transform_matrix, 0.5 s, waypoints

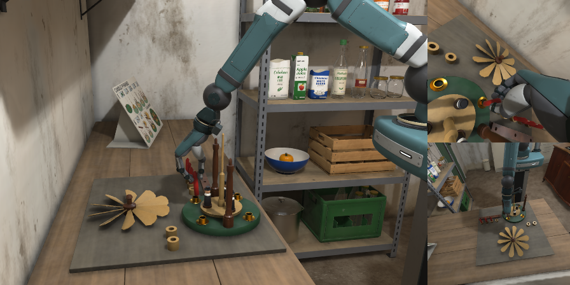R 599 -162 114, -26 -3 -97, 96 -16 -25, 9, tips 16 35 124, 24 58 125, 7 60 125. Camera 608 848 521, -6 -96 -29, -100 5 2
matrix: 0.143 0.955 -0.260 0.599 0.987 -0.156 -0.029 -0.162 -0.068 -0.252 -0.965 0.114; gripper: 0.009; thumb: 0.016 0.035 0.124; index: 0.024 0.058 0.125; middle: 0.007 0.060 0.125

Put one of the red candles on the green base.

matrix: 0.161 0.969 -0.187 0.597 0.984 -0.172 -0.043 -0.160 -0.073 -0.177 -0.981 0.112; gripper: 0.006; thumb: 0.016 0.037 0.124; middle: 0.007 0.058 0.125
